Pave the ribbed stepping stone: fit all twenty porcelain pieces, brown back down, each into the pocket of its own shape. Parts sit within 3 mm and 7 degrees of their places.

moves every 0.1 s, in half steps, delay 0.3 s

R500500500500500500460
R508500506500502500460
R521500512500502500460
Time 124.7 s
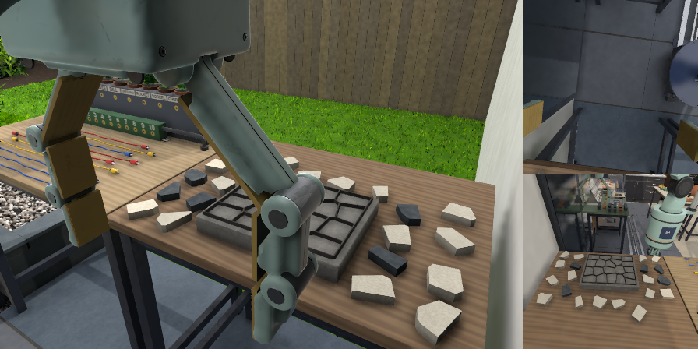C527 R484546305500600500415500552176e409375336

R541508523500504500460
R560520533500506500460
R577532542500508500460
R586540549500510500460
R589546552501510498460
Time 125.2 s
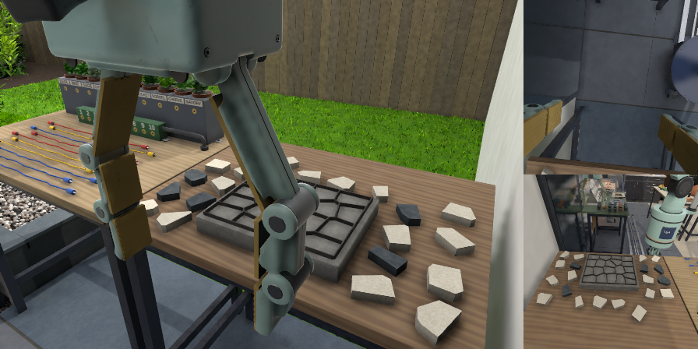C527 R492547310500600500417500555122e415378338

R591548550501508496469
R592548549501510496500
R591548550501510496500
R589552552501510496500
R588552550499510494500
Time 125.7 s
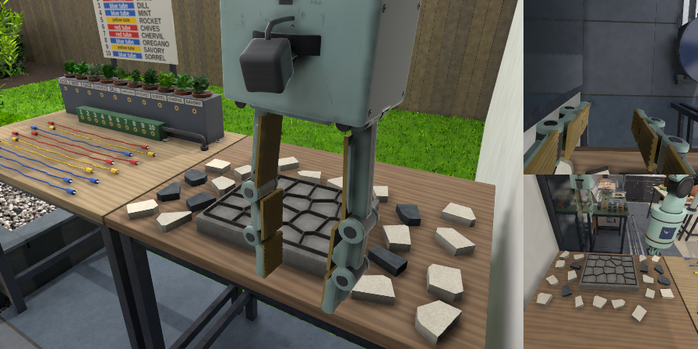C527 R516559323498600500422499563062e436392343

R589554549499508494500
R588554548502508494500
R588556548502510494500
R588556548499510494500
R588560548499508494500
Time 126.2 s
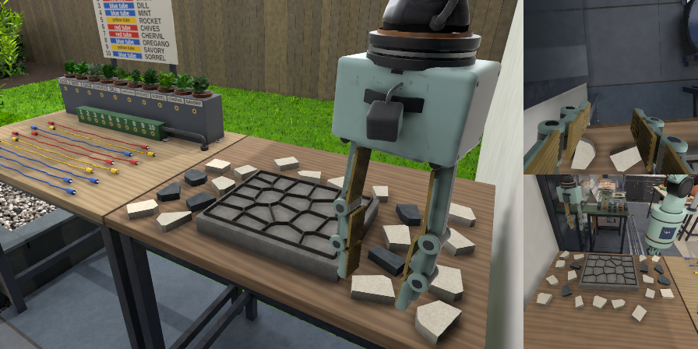C527 R543575338498600500429498570062e456410350

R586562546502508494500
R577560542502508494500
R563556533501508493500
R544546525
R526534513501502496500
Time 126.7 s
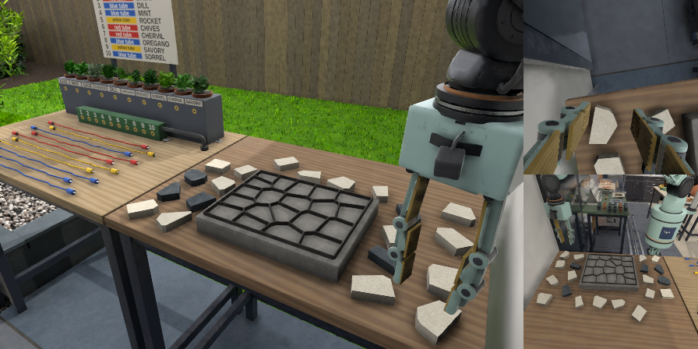C527 R563590349497600500434498575062e472433357

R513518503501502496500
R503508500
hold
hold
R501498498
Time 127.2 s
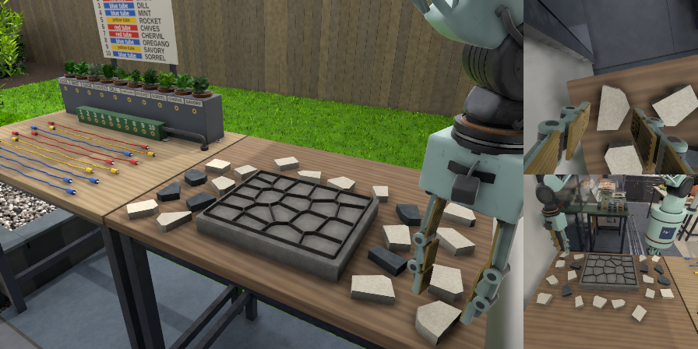C527 R570598353499600500437500577062e477441359

R501492493
R499488486500502500500
R495492471500506500500
R496500461500508500500
R496508466500506500500
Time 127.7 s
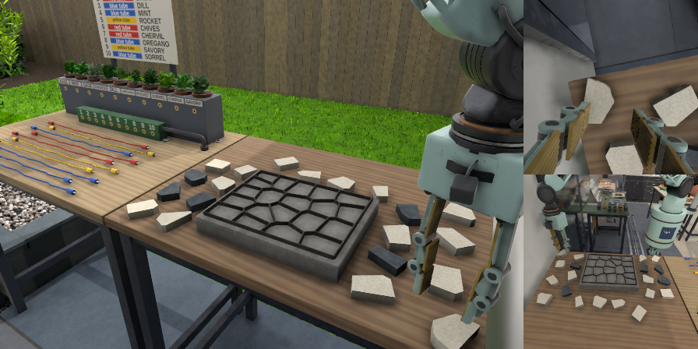C527 R570596351500600500438500578062e476440358

R498512483500504500500
hold
hold
hold
R500500500
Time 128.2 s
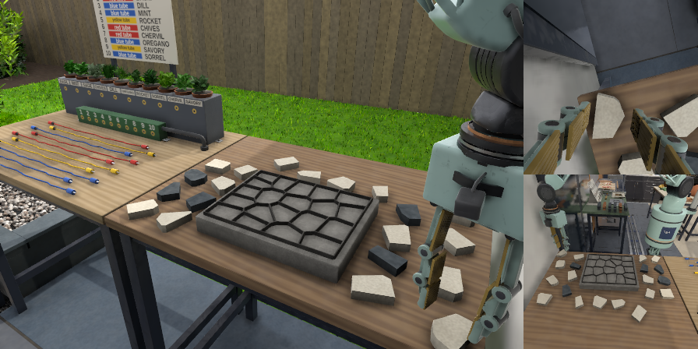C527 R569598345500600500441500581062e476440354

R498504499
R500516500
R500530500500498500500
R500536500
R500532500
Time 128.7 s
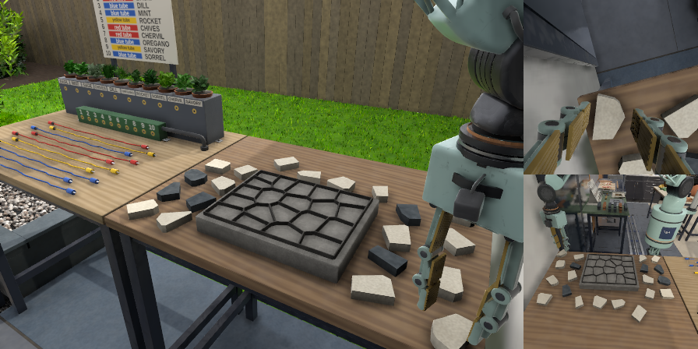C527 R569599345500600500441500581062e477441354

R503522500
R500516500500498500476
R500508500
hold
hold
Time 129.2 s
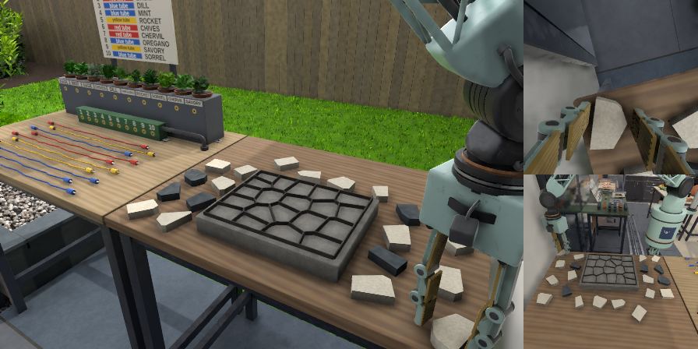C527 R569607345500600500440500580062e479446354

hold
R500500500
hold
hold
R496486502500502500500
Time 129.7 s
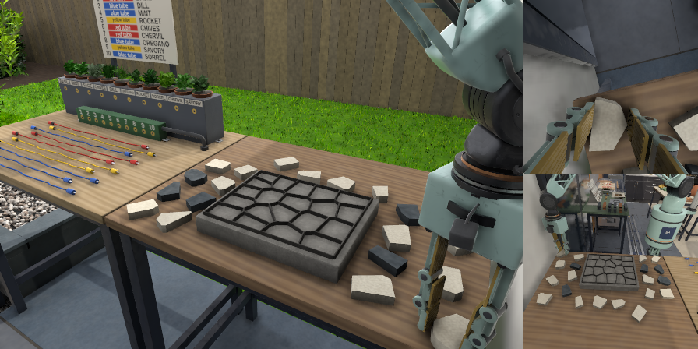C527 R569607345500600500439500580048e479446354

R490472510500506500500
R474456525500516500500
R456454544500524500500
R438454561500534500500
R427460572500542503500
R420470577501544506500
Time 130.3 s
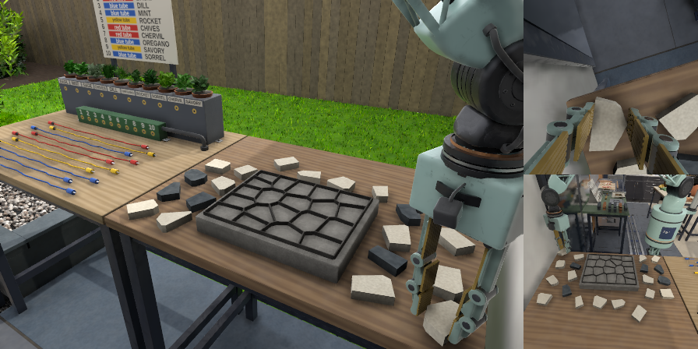C527 R564599350501600500449501586048e475436357

R420476580501544506500
R417480580502546504500
R417482580502546504500
R417486580503546505500
R419490581503546505500
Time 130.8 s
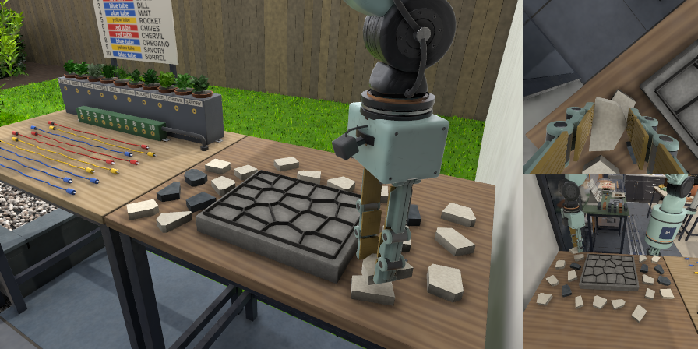C527 R542591371502600499489501599048e463418371

R417494580502546504500
R419494581502546504500
R429498571502542504500
R439500559502534504500
R457504540502524504500
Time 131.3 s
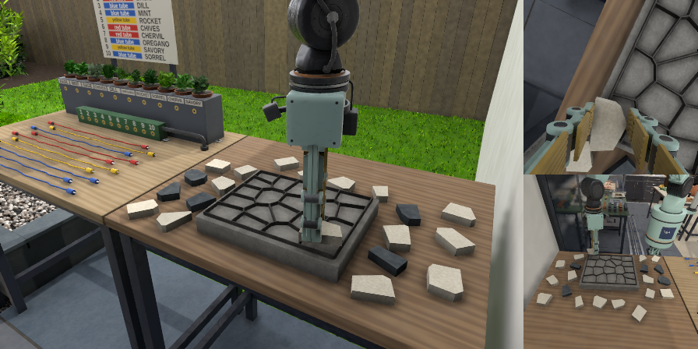C527 R520589393502600499533500595048e453407385

R474504525502514504500
R491504511
R497502503503502503500
hold
hold
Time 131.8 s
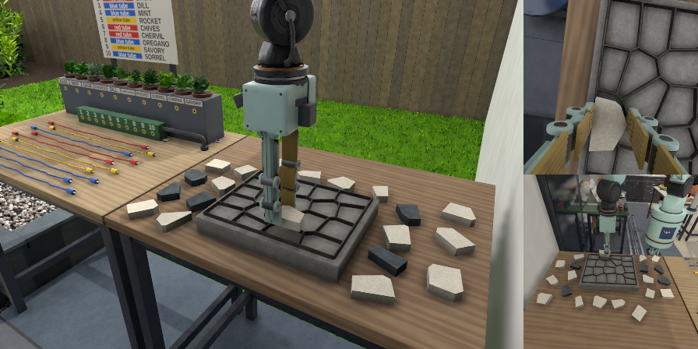C527 R510589403500600499551501586048e449404392

R500514500
R498528499
R498532499498502499500
R498522499
R500514500
